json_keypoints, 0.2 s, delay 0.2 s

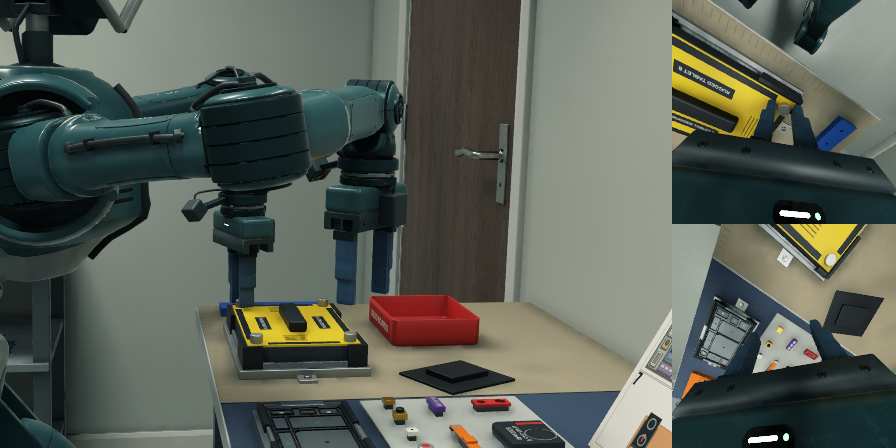R 411 -204 133, 0 0 -100, 67 74 0, 70. L 300 107 56, 1 1 -100, -32 95 0, 23. Base. Camera 160 -1318 371, 19 97 -14, 98 -19 3
{"right": {"points": [410.9, -203.5, 253.4, 381.0, -237.0, 133.5, 440.8, -170.4, 133.4]}, "left": {"points": [299.1, 106.3, 176.4, 293.3, 127.3, 56.4, 307.1, 86.7, 56.3]}, "base": [0.0, 0.0, 0.000]}

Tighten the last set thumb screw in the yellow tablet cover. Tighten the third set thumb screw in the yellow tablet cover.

{"right": {"points": [411.1, -203.3, 253.4, 381.2, -236.9, 133.5, 441.0, -170.3, 133.4]}, "left": {"points": [301.6, 108.8, 216.4, 294.0, 129.3, 96.5, 311.1, 90.0, 96.4]}}
